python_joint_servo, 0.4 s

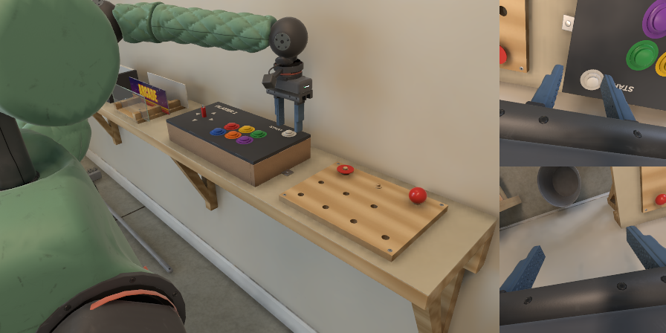R joints 138 57 -111 106 -60 103 -132, 657 -340 320, 0 0 -100, 0 100 0, 110. L joints 125 53 -114 119 109 -85 64, 653 242 111, 0 0 -100, -7 100 1, 51. Torso joints 482. Camera 60 -426 491, 50 72 -49, 80 -60 -7
right.servo_j([2.412, 0.988, -1.935, 1.846, -1.052, 1.789, -2.310])
right.gripper.move(0.110)
left.servo_j([2.177, 0.931, -1.992, 2.073, 1.910, -1.479, 1.125])
left.gripper.move(0.051)
torso.move(0.482)

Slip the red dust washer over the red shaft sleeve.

right.servo_j([2.411, 0.989, -1.936, 1.849, -1.053, 1.787, -2.309])
left.servo_j([2.123, 0.745, -1.966, 2.008, 1.926, -1.404, 1.227])
torso.move(0.483)
